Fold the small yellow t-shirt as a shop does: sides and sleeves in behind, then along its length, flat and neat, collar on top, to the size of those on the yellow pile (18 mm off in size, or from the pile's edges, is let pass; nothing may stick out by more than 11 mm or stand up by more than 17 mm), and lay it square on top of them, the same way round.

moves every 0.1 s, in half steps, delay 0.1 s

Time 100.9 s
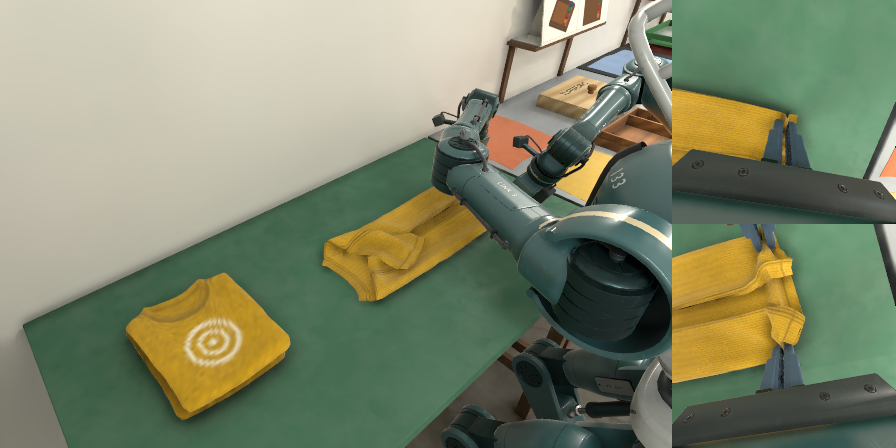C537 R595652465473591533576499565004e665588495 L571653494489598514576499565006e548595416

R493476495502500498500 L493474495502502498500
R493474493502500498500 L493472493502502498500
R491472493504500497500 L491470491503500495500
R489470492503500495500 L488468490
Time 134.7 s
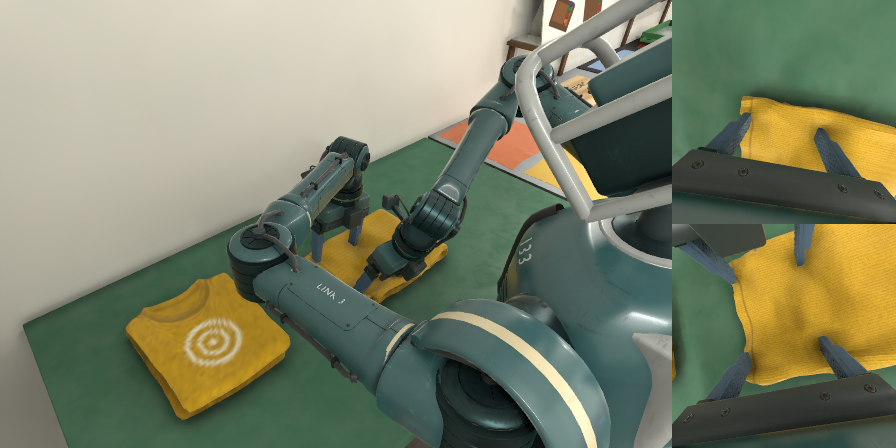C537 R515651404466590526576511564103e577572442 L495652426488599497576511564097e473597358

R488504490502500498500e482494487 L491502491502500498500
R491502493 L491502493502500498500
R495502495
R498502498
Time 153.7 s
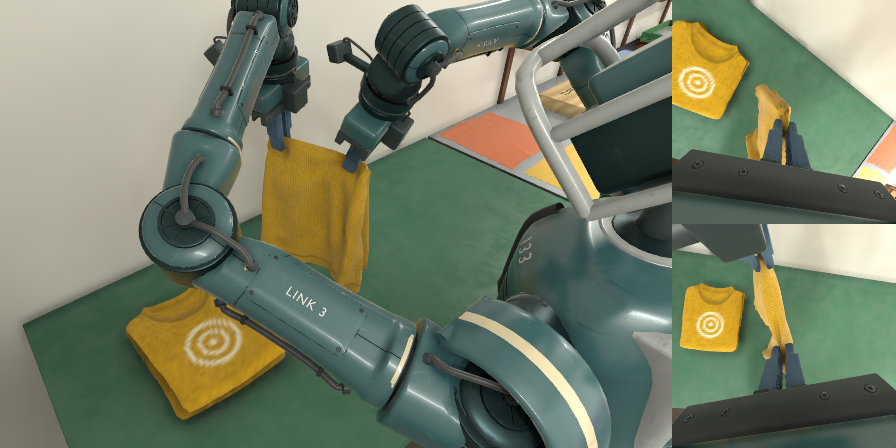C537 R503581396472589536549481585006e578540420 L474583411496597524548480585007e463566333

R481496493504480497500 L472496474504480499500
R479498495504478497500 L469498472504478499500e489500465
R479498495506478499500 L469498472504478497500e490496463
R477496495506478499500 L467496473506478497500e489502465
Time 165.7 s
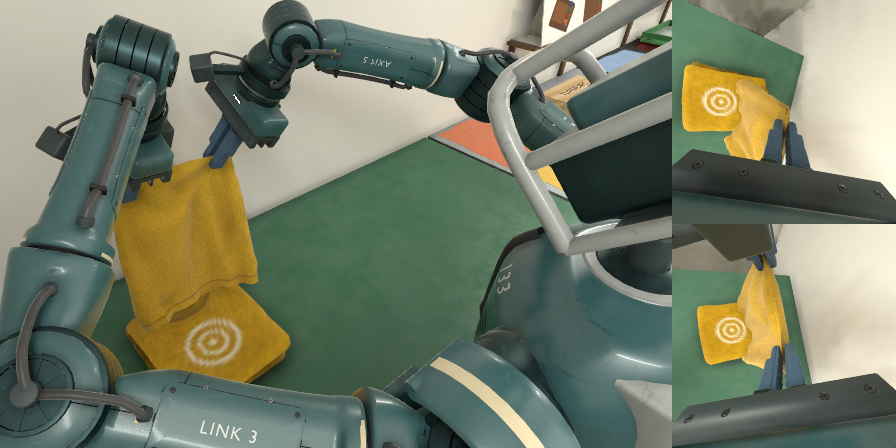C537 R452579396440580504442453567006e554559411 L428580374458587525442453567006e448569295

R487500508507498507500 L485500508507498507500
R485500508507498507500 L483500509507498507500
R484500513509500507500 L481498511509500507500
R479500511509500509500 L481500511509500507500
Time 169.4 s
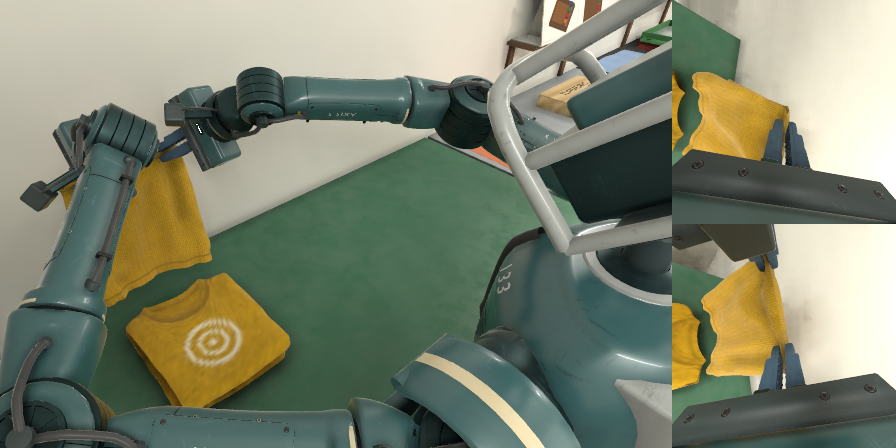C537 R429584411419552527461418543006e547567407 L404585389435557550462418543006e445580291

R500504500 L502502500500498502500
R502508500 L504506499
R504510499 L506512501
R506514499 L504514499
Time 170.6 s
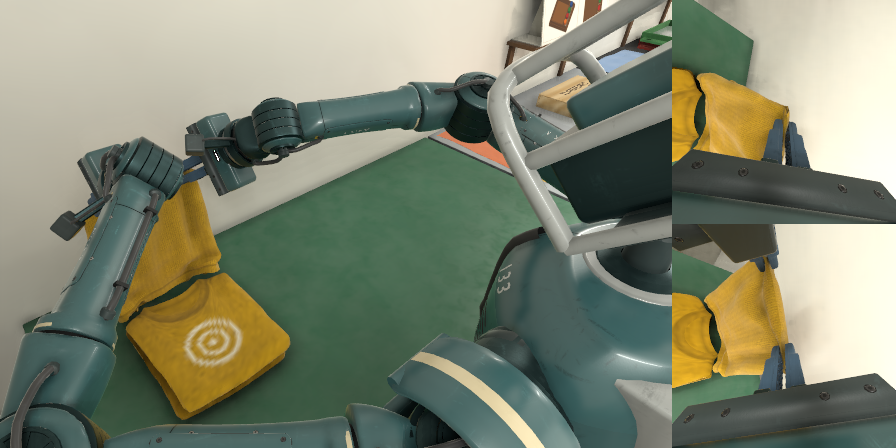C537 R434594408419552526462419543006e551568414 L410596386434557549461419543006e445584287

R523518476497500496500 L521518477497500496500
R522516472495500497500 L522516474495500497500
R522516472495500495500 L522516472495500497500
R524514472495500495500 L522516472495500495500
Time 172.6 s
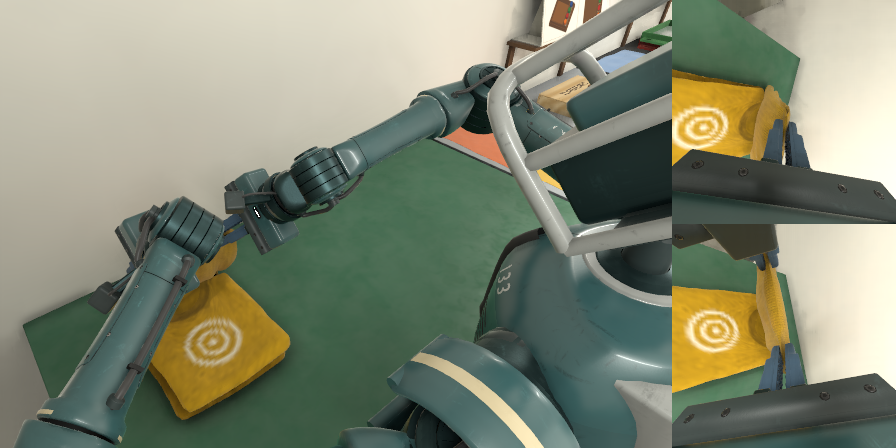C537 R451609388426564520454429553006e555566417 L427610366441569542453429552006e448587270

hold
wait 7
R502500498500498500500 L502502498498500498500
R504502497 L501504496
R505504495498498498500 L503504493498500498500
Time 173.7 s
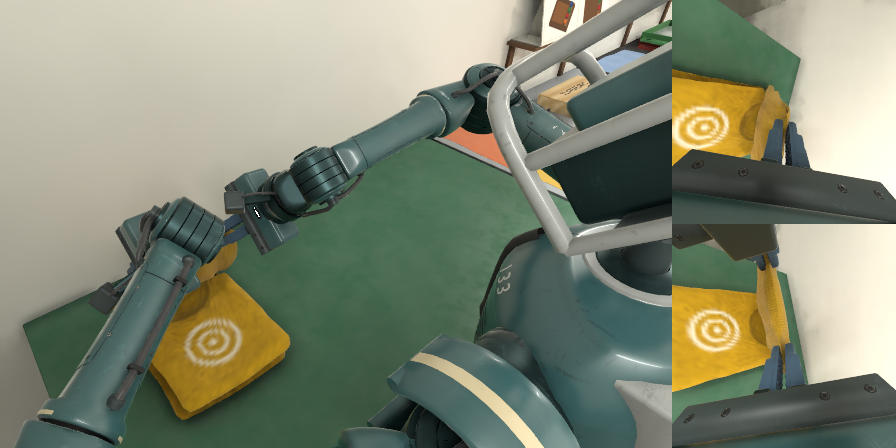C537 R451609388426564520453429552006e555566417 L427610366442570541453430553006e448587270

R507506493 L505506493
R509508491497500496500 L509510491498500498500
R510512488497500496500 L510512488495500497500
R512516484495500497500 L512516484495498497500
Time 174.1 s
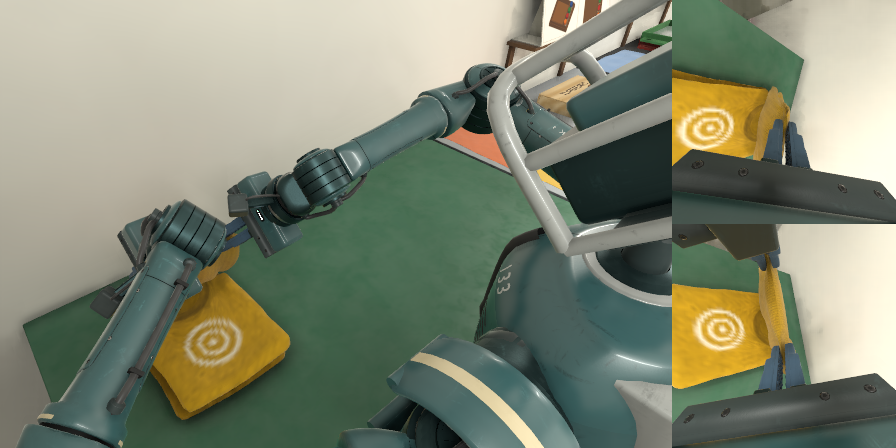C537 R453610386427565518452431553006e555567418 L429612364443571540452431554006e449587269

R514518484495500497500 L514518484495498497500
R516518483495500495500 L515520481495500495500
R517520481495500495500 L515520481495500495500
R517522479493500495500 L517522479495500495500
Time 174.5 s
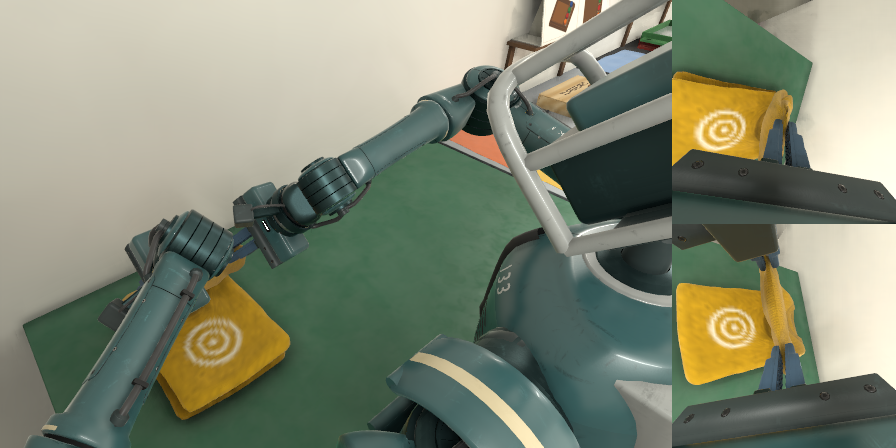C537 R456614383428568516450434556006e555568418 L431616360445575537449434556006e449588267

R519526479493500495500 L517524479493500495500
R519526479493500493500 L517526479493500493500
R519526479495500493500 L519526479493500493500
R517528479495500493500 L517528479493500493500
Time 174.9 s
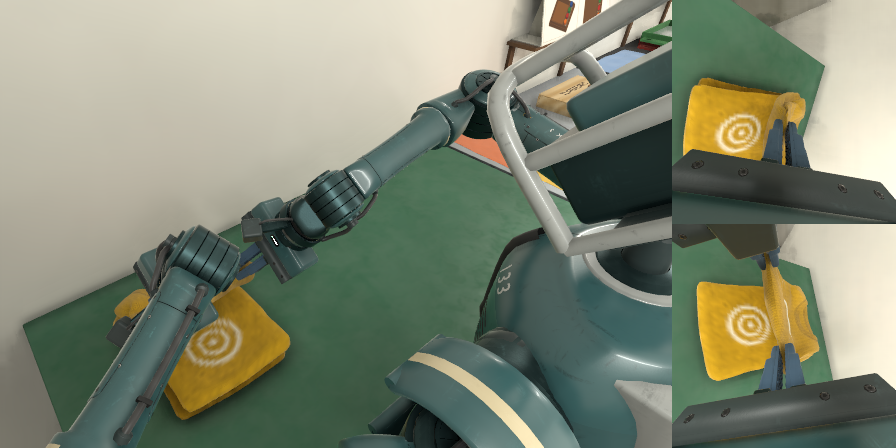C537 R460619378431571513447439559006e554570418 L435621356448578534447439559006e450590264

R517530479493500495500 L517528479493500495500
R517530481493498495500 L515530481495500495500
R516528483495500495500 L515530481495500495500
R516528483495500495500 L514530484495500495500
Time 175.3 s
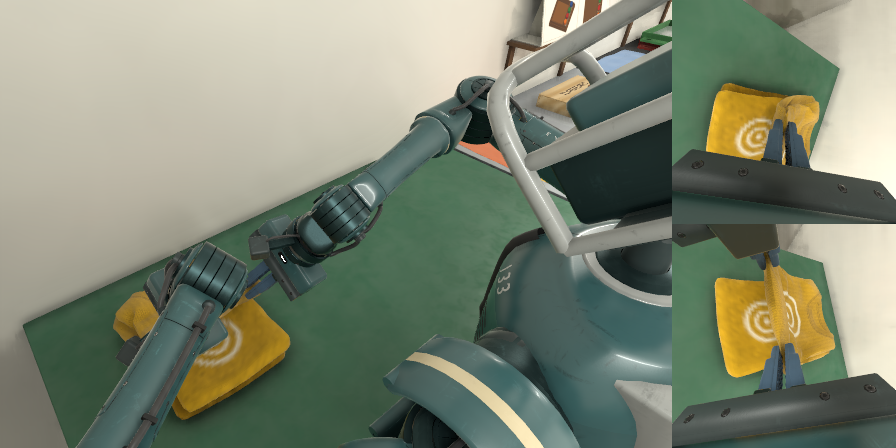C537 R464626374434575509445444561006e554573419 L439628351451582530445444562006e452591261

R513530482 L512528484495500497500
R512528486497500496500 L512526486
R510524488 L512524488498500498500
R511522490498500498500 L510522488
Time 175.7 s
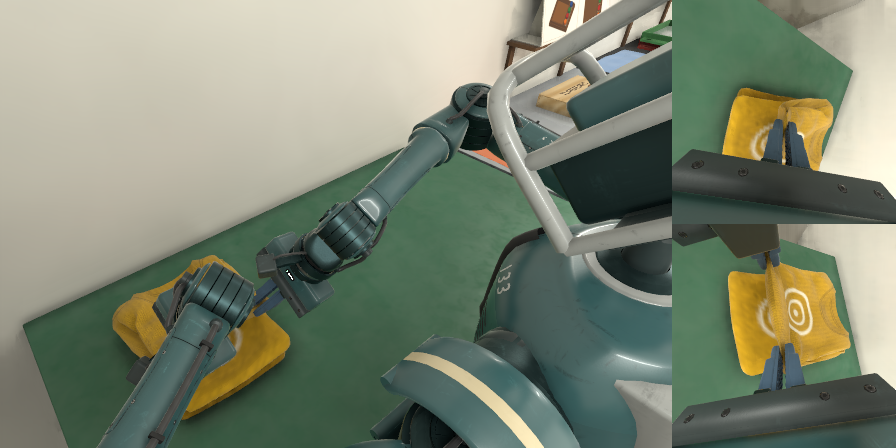C537 R466632371436576508443446562006e552575419 L442634348453583529444446563006e453592259

R509520491e498506500 L507520491
R507516493e498500498 L505518493
R505512493 L505514493498500498500
R503508495 L503508495
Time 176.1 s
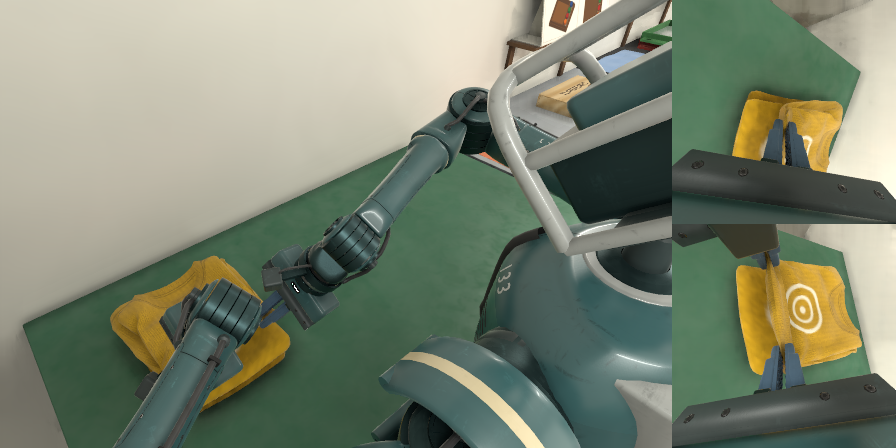C537 R467636369436577508443447563006e552576418 L443637347453584528443447563006e453593258

R502506498 L502506498
hold
hold
hold
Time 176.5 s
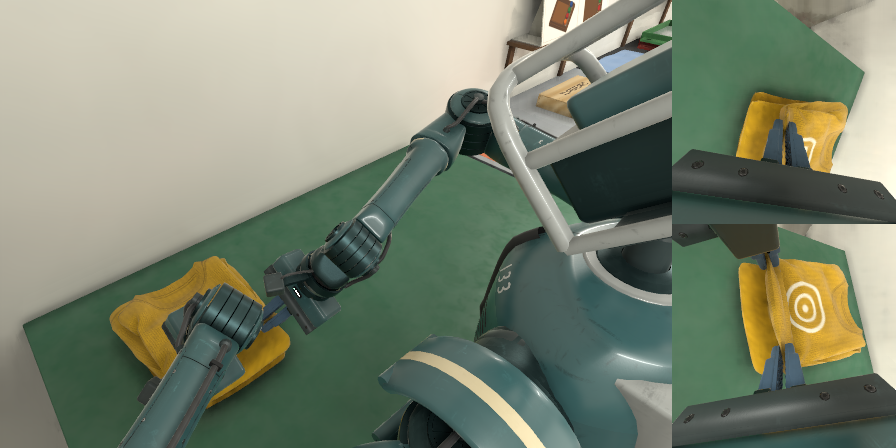C537 R468637369436577508443446563006e552576418 L443638346453584528443448563006e453593258

R504502497498500498500 L502500498502500500500
R505504495 L504502497
R505506495 L504504497
R505508495 L503506495
R507508493500502498500 L505510493500502500500
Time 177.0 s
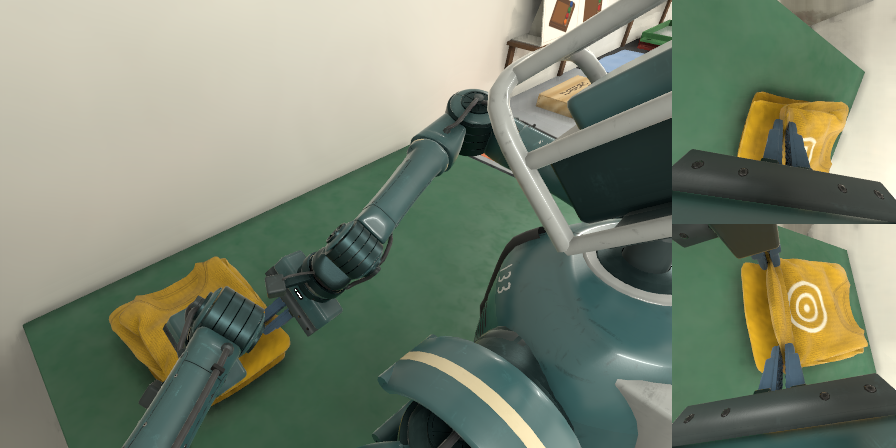C537 R468637368436577507443447563006e551577418 L444639346453584529443447563006e454593256

R509510491 L507512493
R509512491500502500500 L507512493
R509514491500502500500 L505512493500502500500
R507512491 L505512493
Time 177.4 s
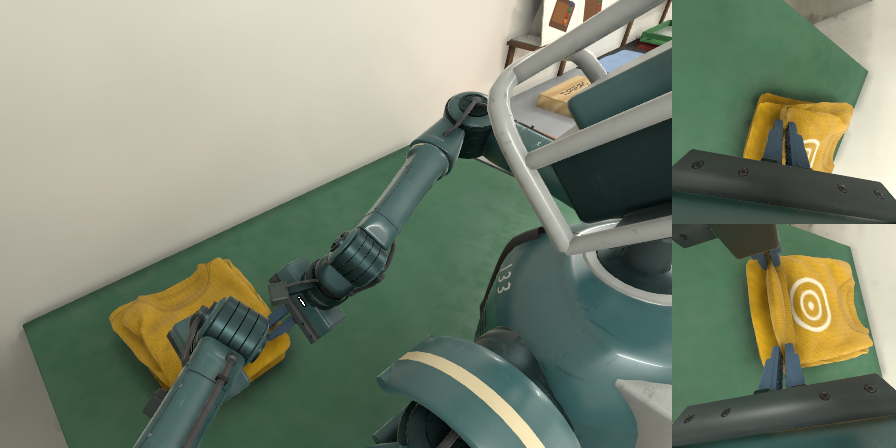C537 R470640366437577508444447564006e550578417 L445641345454584529444447563006e455593254

R507512491500502498500 L505514493
R505512493 L505512495500502498500
R505512495498502500500 L503512495
R505512495 L501510496498502498500
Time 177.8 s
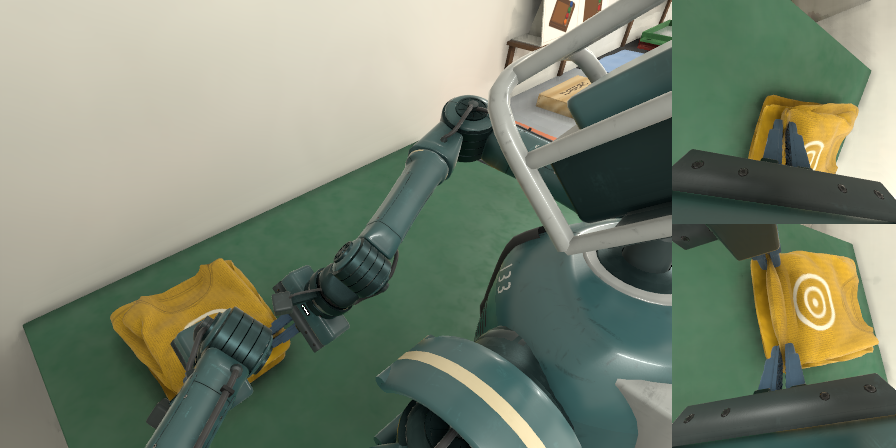C537 R471641365437577509445447564006e550579417 L446643343454583531445446564006e456594253

L502508498
R503510495499500496500 L502508498498500498500
hold
hold
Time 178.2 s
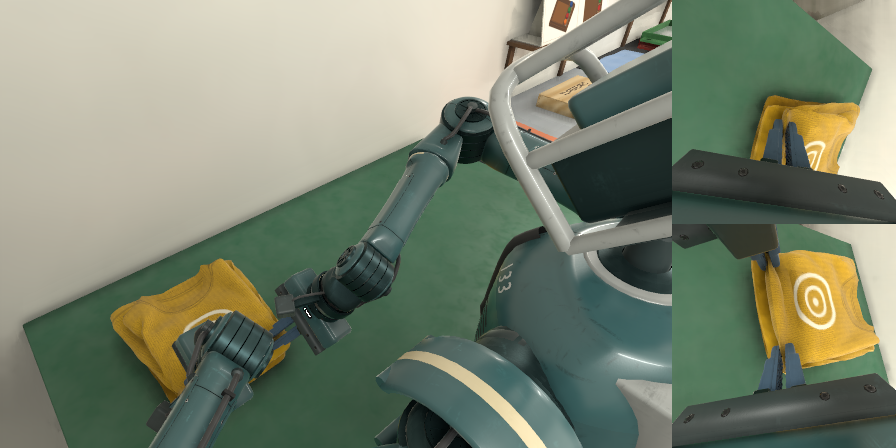C537 R471642364436576510446446565007e549579416 L446643343454583531446446564007e456594253

hold
R504504497497500496519 L499504496497500496519
R504500497497500494500 L499500496
R500494498497500496500 L498494498497500496500
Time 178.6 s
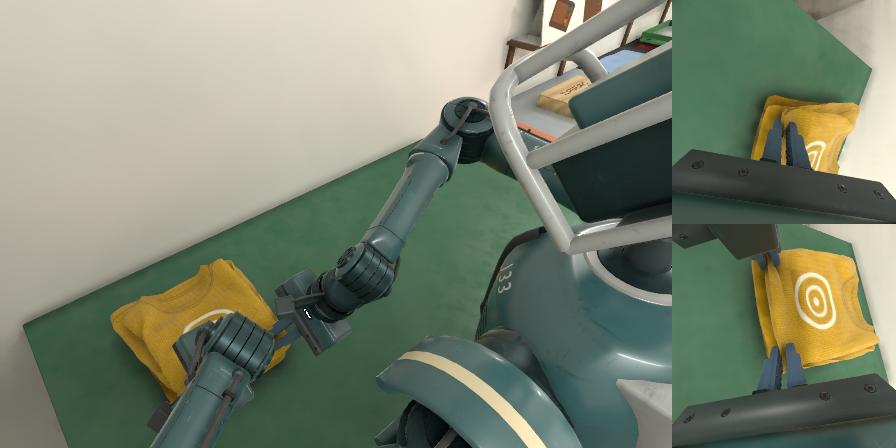C537 R472643364437577510445447565018e549579416 L446644343454584530446447565017e456594252

R500490500 L500490500498500498500
R500492500 L500492500
R500494500 L502494500
R502494498 L502494498
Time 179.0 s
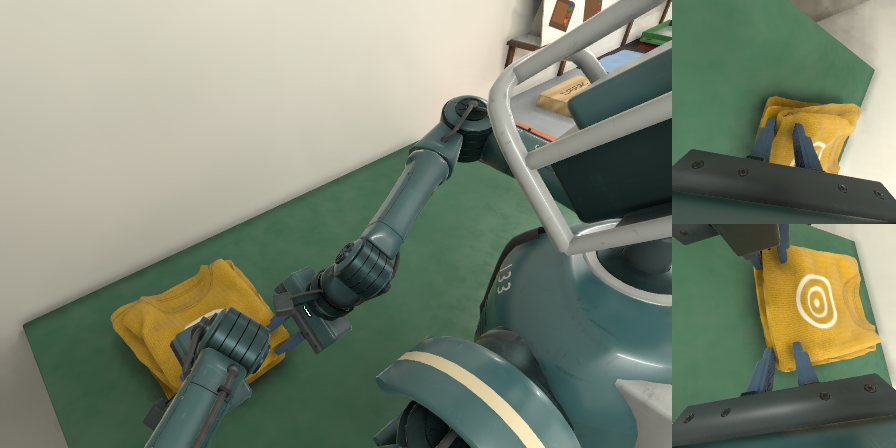C537 R472641364438578509445448565026e550578416 L446642343455584529445448565026e456593253

R504492497 L504492497
R503490495 L503490495
R503490495498500498500 L505490495498500498500
R505488493 L505488493
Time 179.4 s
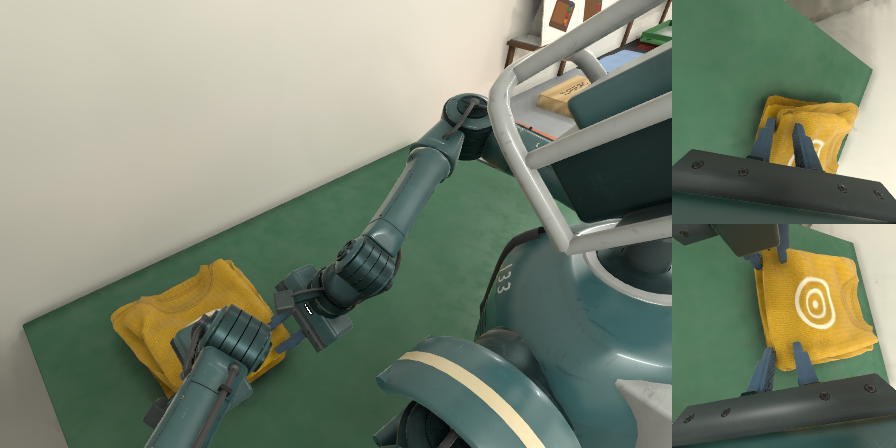C537 R472639363438578509445449565026e550577416 L447640342455585529445448565026e457593252

R505484493495500497500 L505484495497500496500
R505484495495500497500 L505482495495500497500
R502484498495500497500 L503484495493500495500
R502484498495500495500 L502486498493500495500
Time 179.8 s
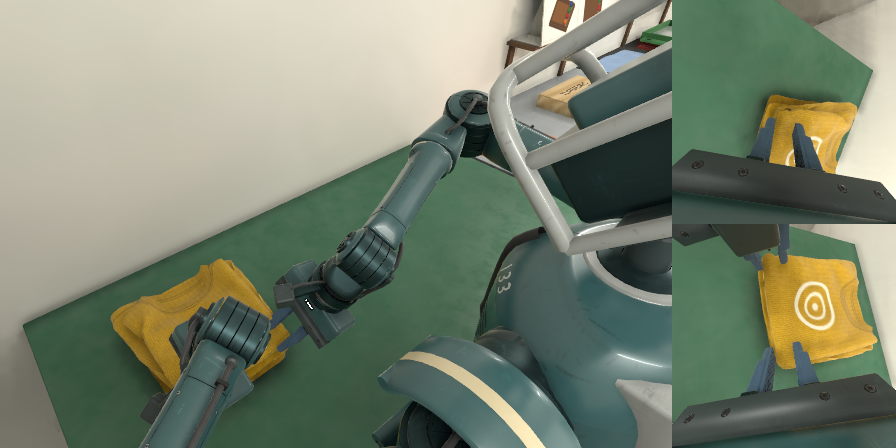C537 R474636362440580506443452567026e551576417 L448637341458587526444452567026e456593253

R500484500493500495500 L500486500493500495500
R498488502493500495500 L500490502495500495500
R498494502495500497500 L498492502497500496500
L498494500498500498500
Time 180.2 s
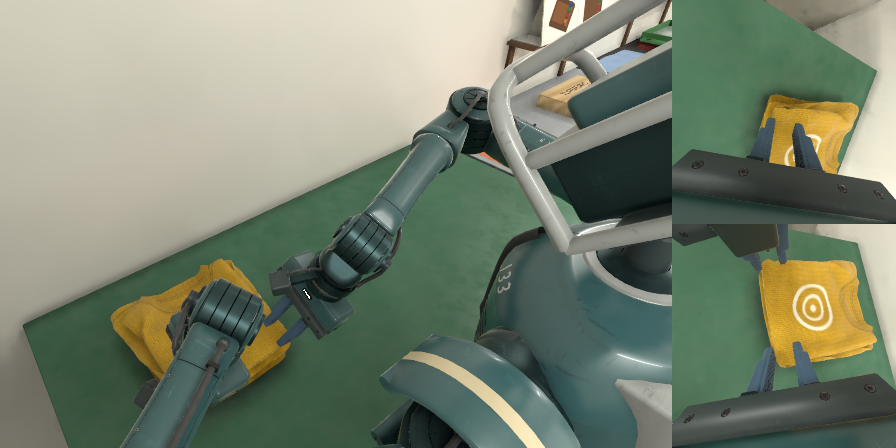C537 R474633362443582502442457569026e552576418 L448634341461589523442457569026e455592255

hold
hold
R500500500 L500502500
R500498500500500498510 L500502500500500500510
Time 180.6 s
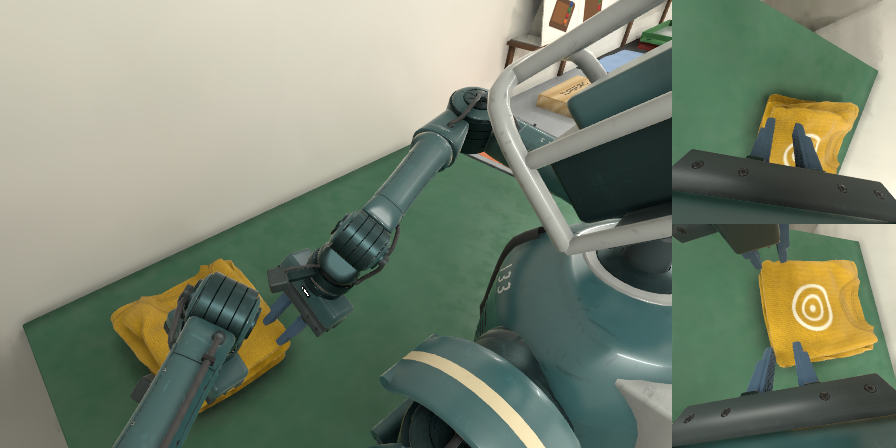C537 R474633362443582502442457569026e552576418 L448634341461589522442457569026e455592255

R498498502 L498500500
R499496504 L494496503498500498500
R497492509497502496500 L490490504497500496500
R496486515495502495500 L487486506495500497500
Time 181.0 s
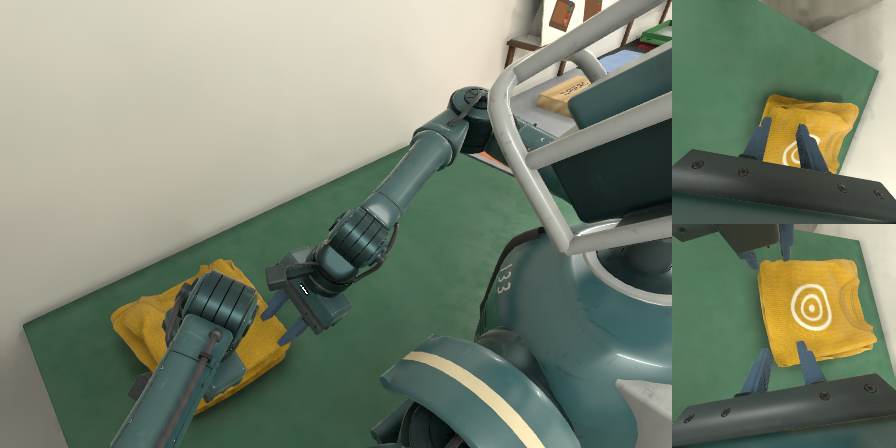C537 R473632363445583502441460570036e552575418 L447633341463590521441459570036e454592256

R493482519495502493500 L483484507493500495500
R492482524495502493500 L477482510493500495500
R490480528495500491500 L471478511493500493500
R491476532492500489500 L469478511491500491500
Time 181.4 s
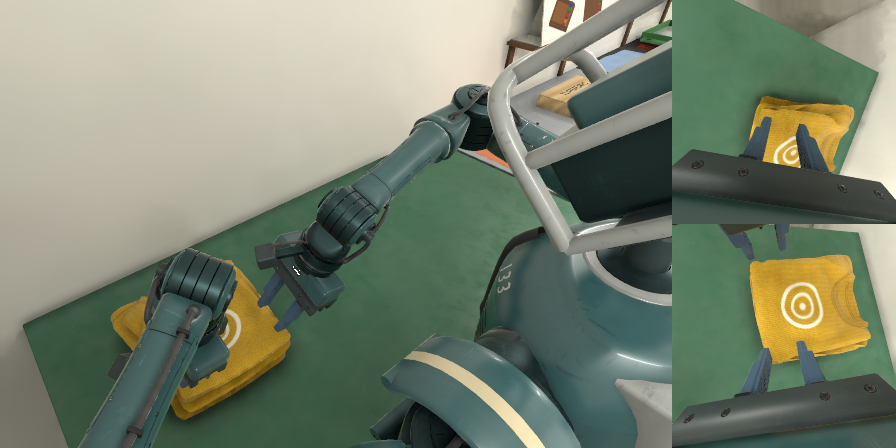C537 R472628368449586499440465572036e554575420 L442629343466592517440465572036e452591260

R488476538492502487500 L464478514489500492500e487484532
R486480543492502487500 L460480518489500492500
R485484545494502487500 L457482521489500492500
R483486549496502488500 L453488523491500491500
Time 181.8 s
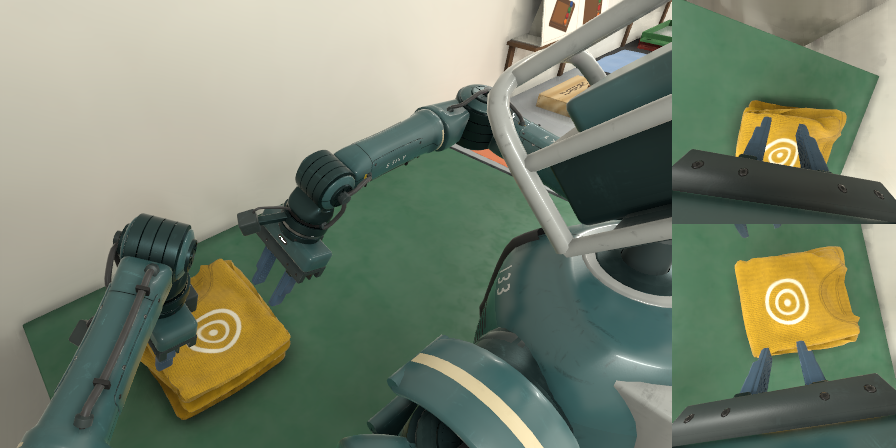C537 R469623377458590494438476574036e555576421 L434625347472596509438475574036e449588268

R482492551496502488500 L449492526493500493500
R480498556496502488500 L448496528493500495500
R478502556496502488500 L448500528491500495500
R478504556496502488500 L450504528491500495500
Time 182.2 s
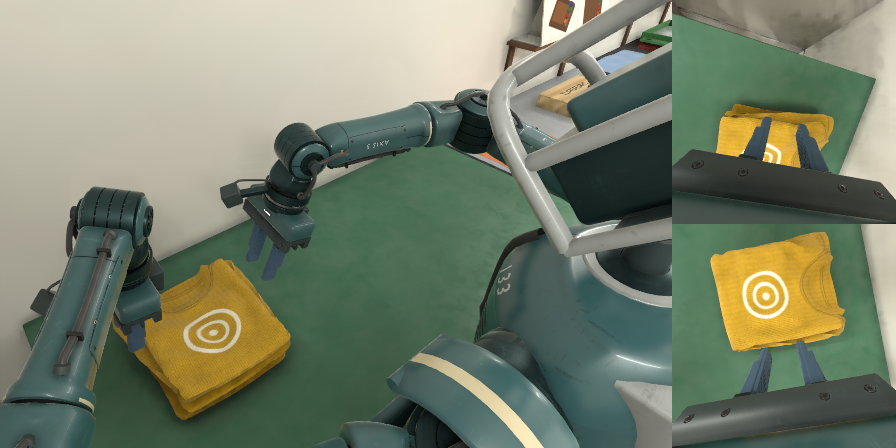C537 R465623388466594491437484576036e553578420 L423624352477597503437483576036e446586278

R480506554498502490500 L452506528493500495500
R481508549498500490500 L454508527495500495500
R485508545499500492500 L457508525495500495500
R486506539499502492500 L463506522495500497500
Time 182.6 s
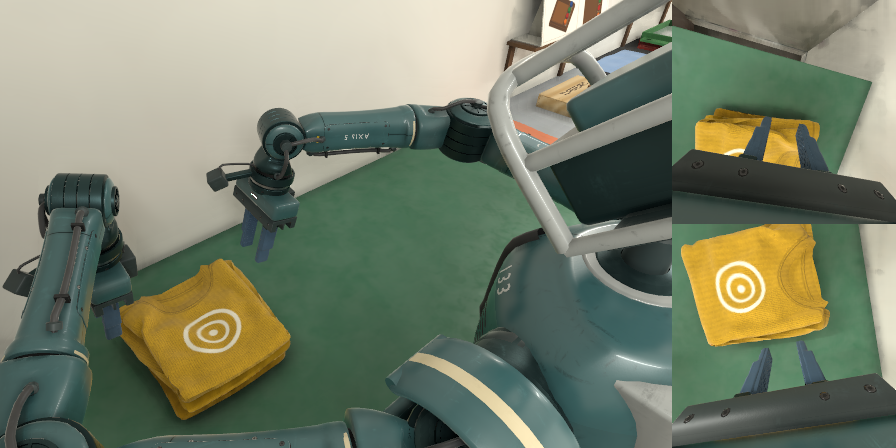C537 R461624399473596489436490576036e550580417 L413626358482598498436490576036e445586289

R487504534499502494500 L471504519496500499500
R490504526499500496500 L476504516498500498500
R495504519500500498500 L483504511
R496504511 L491502505500500500500
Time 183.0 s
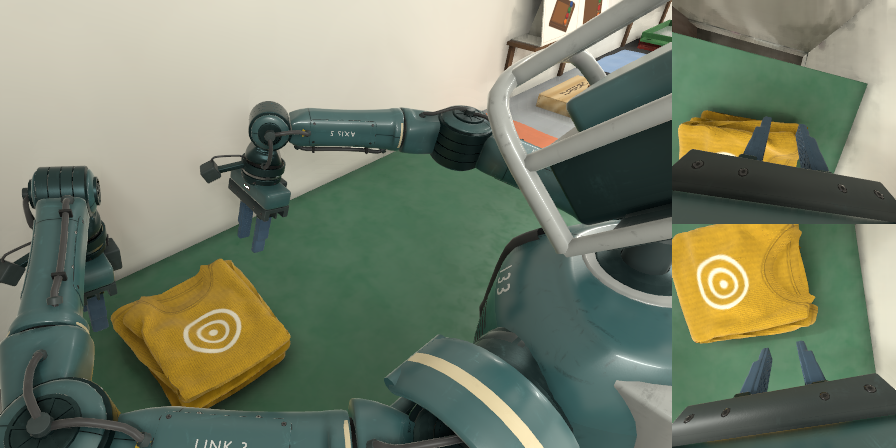C537 R459625404476596489436493577036e547581414 L408627361484599496436493576036e445586295

L496500503
hold
hold
hold
R500500502498500500505 L498502500500500498505
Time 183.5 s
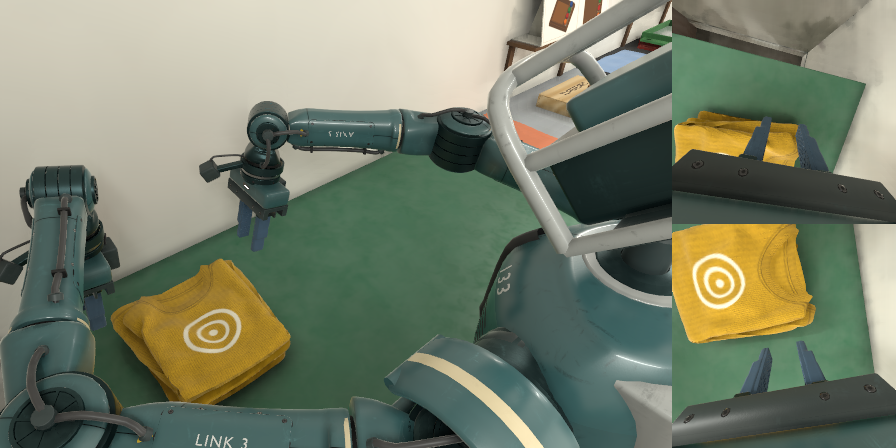C537 R459625405476596489436493577036e547582413 L407627362483599496436493576036e445586296

R498504502 L498504500501500496500
R499508504496500501500 L496506501505500493500
R497512505496500501500 L494510499507500491500e499498496
R497516507494500503500 L492514501508500487500
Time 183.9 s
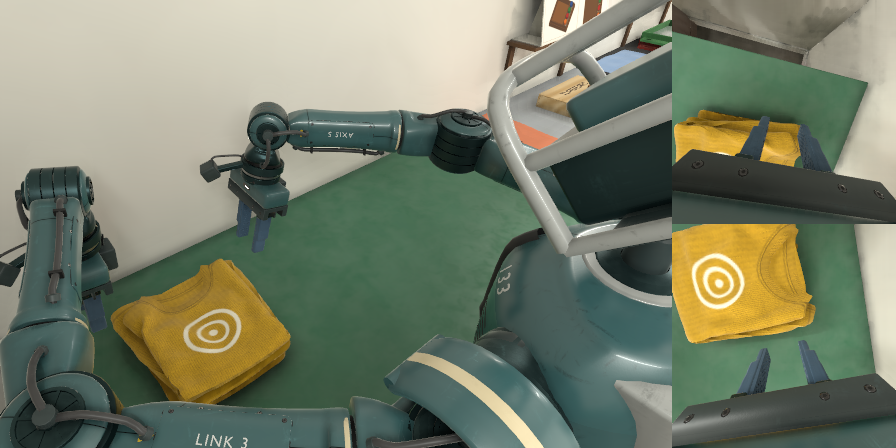C537 R459626406476596487436494577041e547583414 L407628362487599498436493576041e444586295

R497520507494500503500 L492516501509500482500
R495524509492500503500 L492522501511502480500
R493526509491500505500 L492524503513502480500
R495530507491500505500 L494526503515502479500
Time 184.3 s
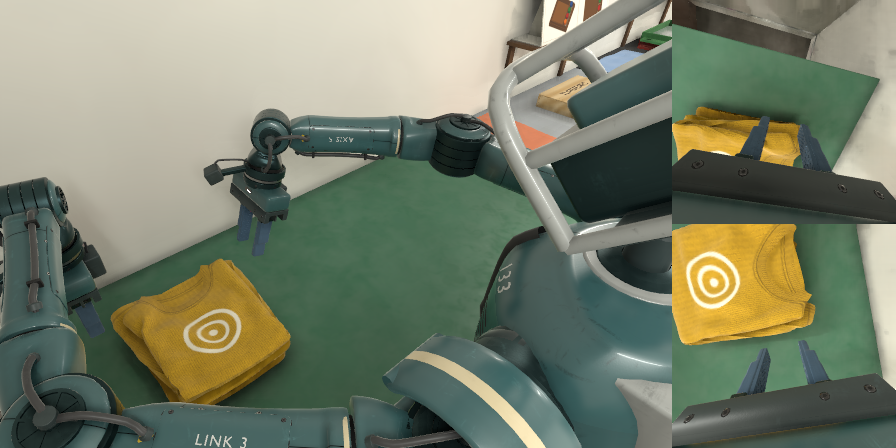C537 R458632408473594481436497577041e547587415 L405632362502600506436497576041e444588296

R495530505491500505500 L494528503515500477500
R494532503492500503500 L496532503513500480500
R494532503494498503500 L499532504511500482500
R496532501494500503500 L501532504510500486500
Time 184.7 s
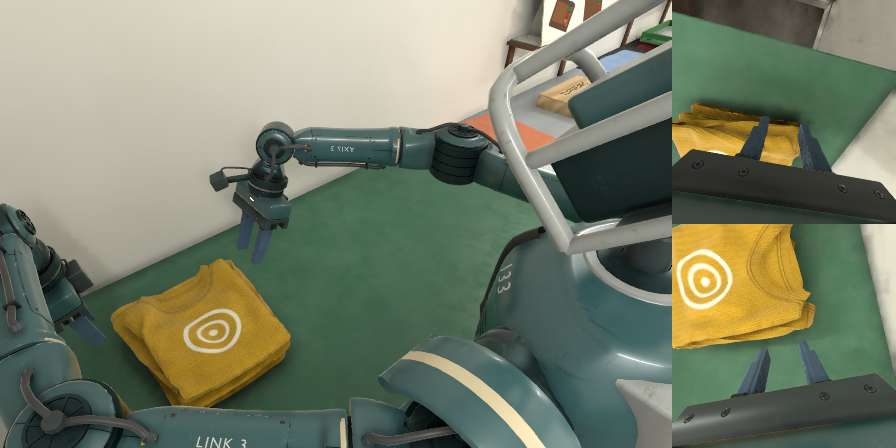C537 R457638408470593476436499577041e548592416 L404638363515598515436499576041e444592298

R496528501494500503500 L503532504508500489500
R496526499496500503500 L503528504506502489500
R498520498498500502500 L503522504505500491500
R500514500 L500516502503500495500
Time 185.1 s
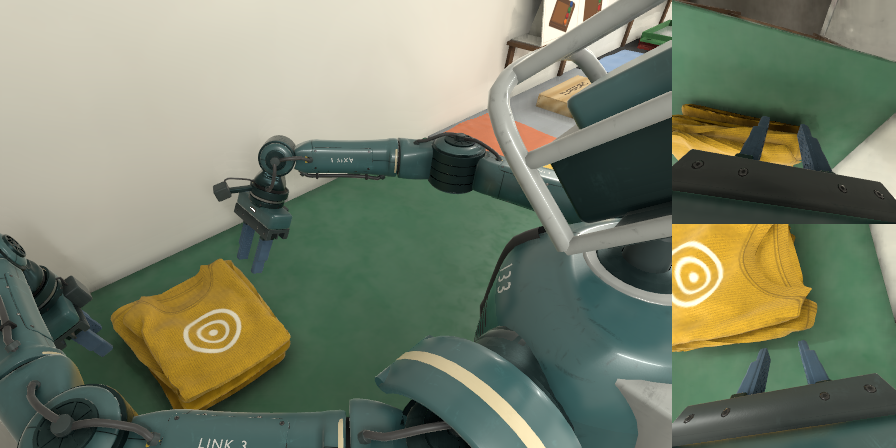C537 R456644408468591473436500577041e548595416 L404645363525595520436500577041e444596299

R500508500498500500500 L500510502504500497500
R498504500 L500504502502500498500
hold
R500500500
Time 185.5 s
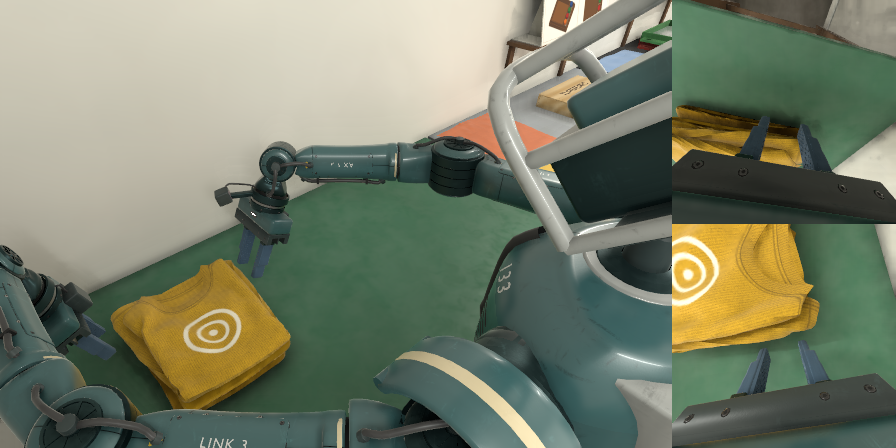C537 R456645408468591472436501577041e548596416 L405646364526594522436500576041e444597300

hold
hold
R496500499500500502500 L502500502
R493500495 L507500505500500502500
R493502491502500502500 L509502507
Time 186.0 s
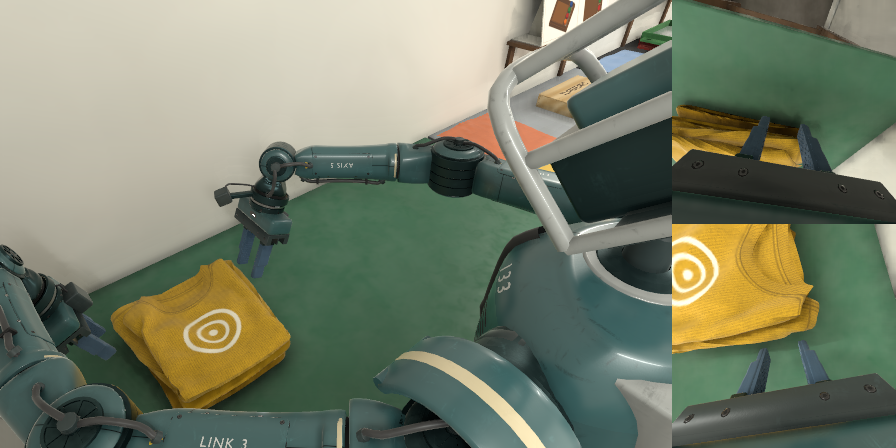C537 R455645408468591473436500577041e547596416 L405646364526594522436500577041e444597299

R491500491 L509502507
R491498491 L509500507
R491498493 L507498507
R491498493 L507496507
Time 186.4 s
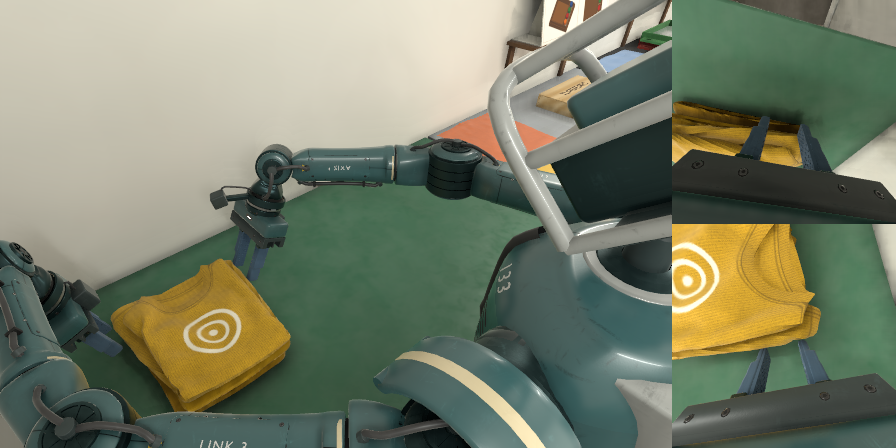C537 R453645406467591473436499577041e546596414 L407646366526594522436500577041e444597299

R491496493 L509496507
R493496493 L509496507
R493496495 L507498505
R493496493 L507498507
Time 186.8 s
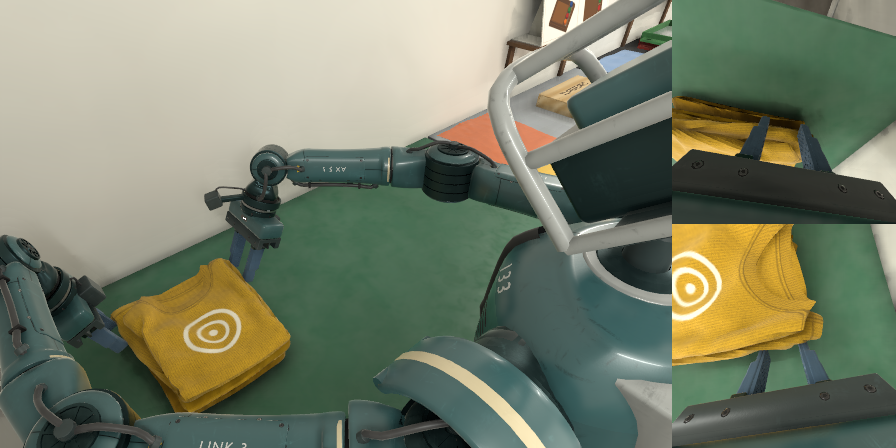C537 R451644405467591473436499577041e544595411 L409645367526594522436500577041e444597299

R493498493 L507498505
L505498503
hold
R500500500
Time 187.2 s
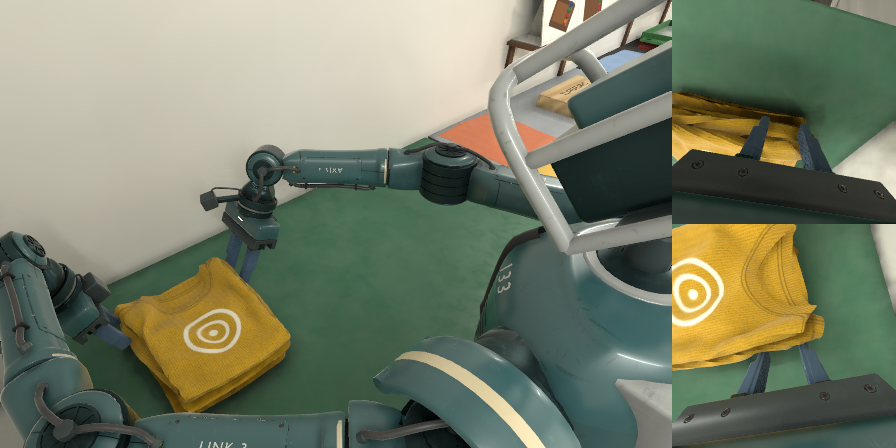C537 R451644404467591473436499577041e543595410 L410645368526594522436500576041e444597299

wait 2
R498498500 L500498502
R498498498498500500500 L503498504500502498500
R495496497 L505498505
R495498497 L505498505
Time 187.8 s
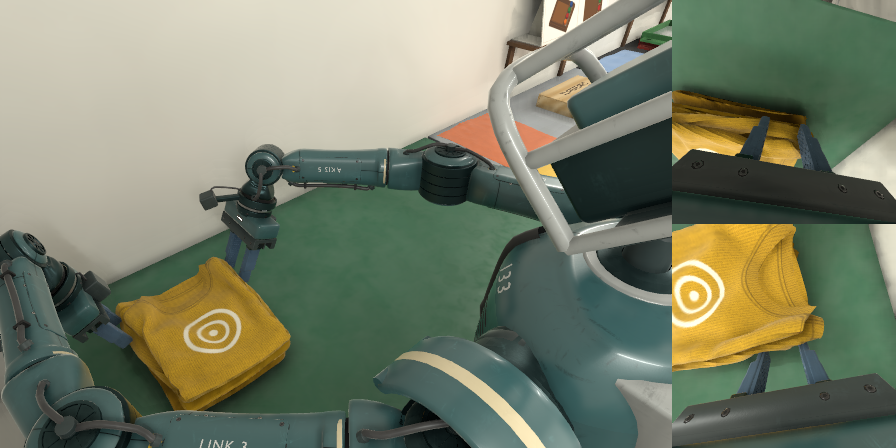C537 R450644404467590473436500577041e542595409 L410645369527594522436500577041e444597300

R495498497
R495498497 L502498502
hold
hold
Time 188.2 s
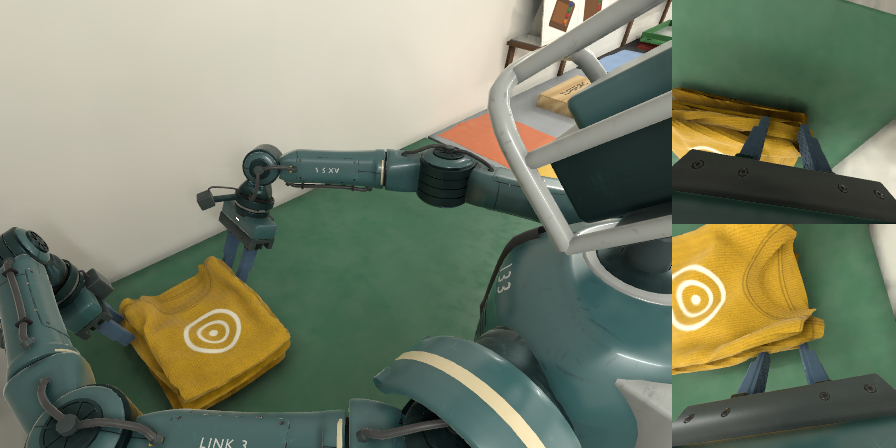C537 R449643403467590473436500577041e541595407 L411644369527594522436500577041e444597300

hold
R502502502502500498500 L500500498500498500500
R507502505 L497498494
R511500506 L493498491
R514500510 L488496490
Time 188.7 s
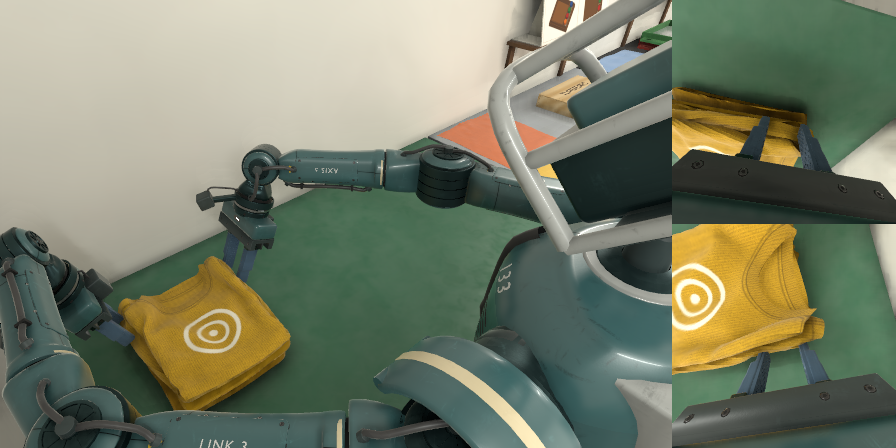C537 R450643404468591473436500577041e542595408 L410644368526594522436500576041e444597299

R514498512 L486494490
R514496512 L486494490
R512494512 L486496490
R511494508 L489496492
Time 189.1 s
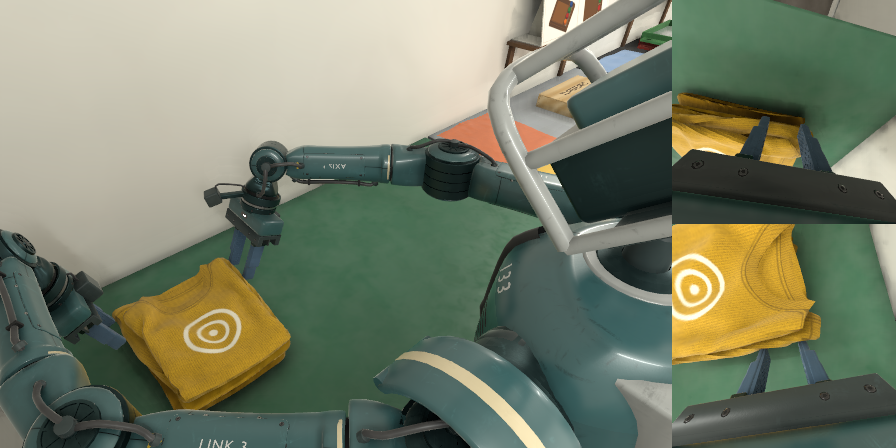C537 R453643406468591473436500577041e545595413 L407643366526594522436500576041e444596299

R509494507 L493496493e500490498
R507496505 L495496495
R503498504
L498500498
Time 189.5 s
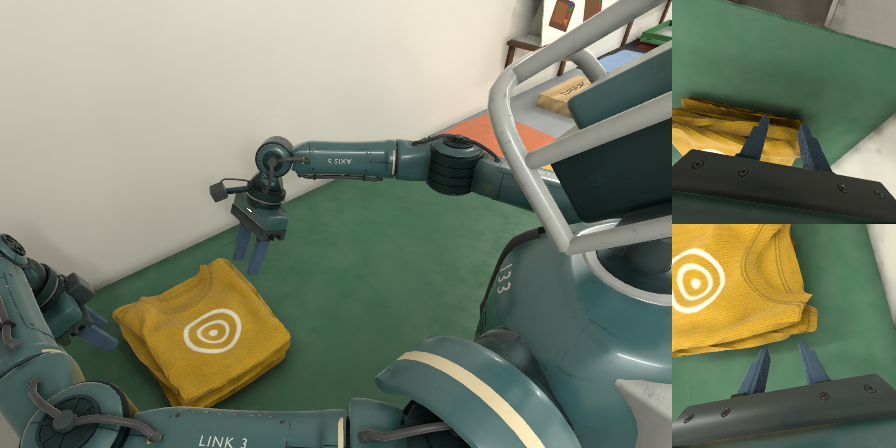C537 R455642408468591473436500577041e547594415 L406642365526594522436500576041e444595299

hold
hold
R502498500 L502496502500500502494
R504498501498500502500 L502492502
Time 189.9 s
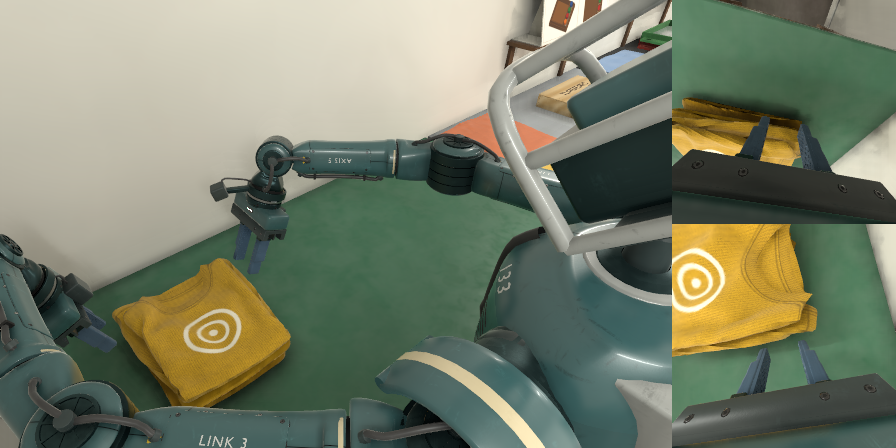C537 R455642408468591473436500577041e547594415 L406642365526594522436500576040e444595299

R509496505495500505500 L502484500497502505500
R515494508493500507500 L504476501495502507500
R520492509491500509500 L509468503493502509500
R524492510490500512500 L509464505492504511500
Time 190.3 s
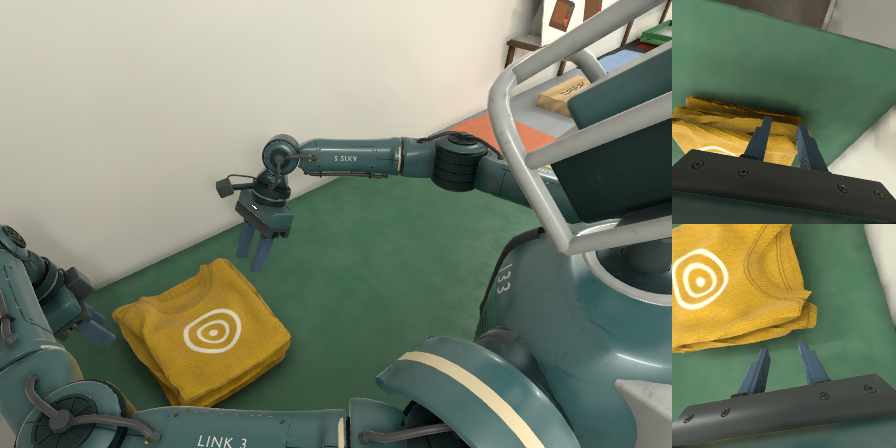C537 R457641409464589470436500577041e552595422 L407638365523595519436499577035e444592298

R526492512488498514500 L513460508490506512500
R528492514488498514500 L518460513490506512500
R528494514486500514500 L523464517490508514500
R528496514486500514500 L530468522492510513500
